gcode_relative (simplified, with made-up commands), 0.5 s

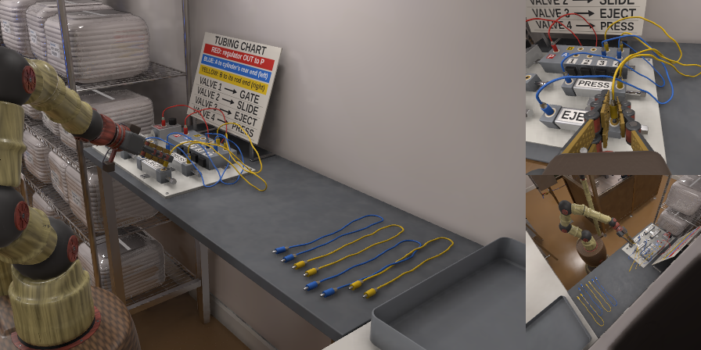R 451 301 83, 82 18 -54, 22 -98 0, 11. Camera -170 -1027 635, 54 75 -39, 81 -59 0

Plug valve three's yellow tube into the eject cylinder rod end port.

G91 G1 X-11.5 Y-2.5 Z2.1 A0.0 B0.0 C0.0 S6.6
